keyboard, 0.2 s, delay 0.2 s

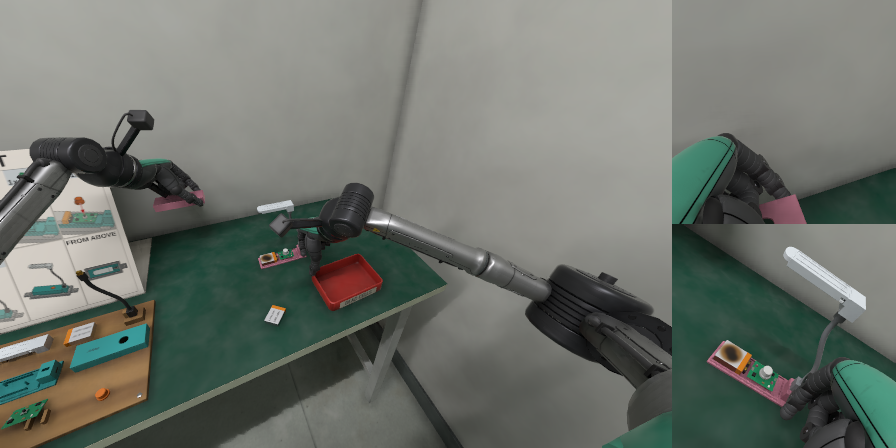R -41 395 389, -10 99 -4, -41 -1 91, 29, tips 15 17 124, 15 77 125, 6 44 74, -10 40 66, -22 39 59. L -300 303 492, 54 81 25, 41 0 -91, 20, tips 15 -21 124, 15 -68 125, 6 -45 62, -10 -44 56, -22 -42 51. Base. Camera 446, 3 60 80, 100 -5 0

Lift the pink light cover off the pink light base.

R> a36 f4 w5 i5 l10 L> x15
